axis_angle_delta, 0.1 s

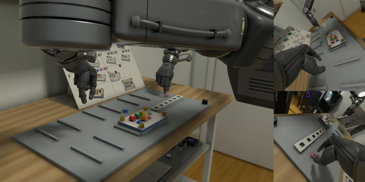R 488 -240 44, 0 0 -100, -20 98 0, 10, tips 13 23 105, 13 56 106, 6 36 62, -8 34 56, -18 33 50. L 447 242 139, 0 0 -100, -32 95 0, 11, tips 12 -23 104, 12 -56 105, 6 -36 62, -8 -33 56, -18 -33 50. Base. Camera -41 673 361, 58 -76 -30, -79 -61 3

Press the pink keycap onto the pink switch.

right position: 0.0 0.0 0.0; rotation: -0.95 -0.30 -0.08 0.2; gripper: 1.1; thumb: 0.0 0.0 0.0; index: 0.0 0.0 0.0; middle: 0.0 0.0 0.0; ring: 0.0 0.0 0.0; little: 0.0 0.0 0.0
left position: 0.0 0.0 0.0; gripper: 1.1; thumb: 0.0 0.0 0.0; index: 0.0 0.0 0.0; middle: 0.0 0.0 0.0; little: 0.0 0.0 0.0
base: 0.0 0.0 0.0
